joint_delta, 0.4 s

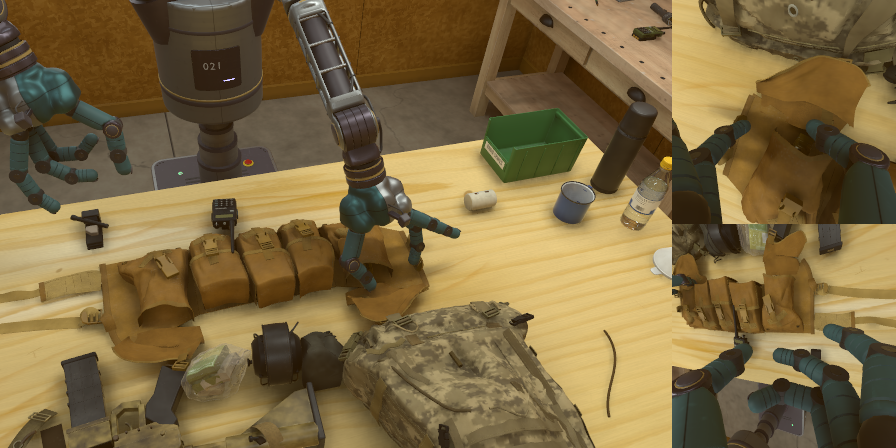R joints 6 36 -17 84 20 47 59, 817 -362 250, 28 31 -91, 0 -95 -33, 36, tips 0 -70 232, 37 78 235, 0 -6 220, -37 -34 165. L joints -12 83 -43 36 11 47 107, 1047 226 49, 33 20 -92, 27 -96 -11, 97, tips 0 54 232, 37 -171 200, 0 -72 235, -37 -171 200. Torso joints 222. Camera 1791 -218 1036, -65 27 -71, 31 95 7

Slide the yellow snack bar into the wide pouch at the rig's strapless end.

R499500500501500499501499t500499500i500499499m500500500r500500499 L481525451486511538692519t500501500i500500500m500481498r500500500
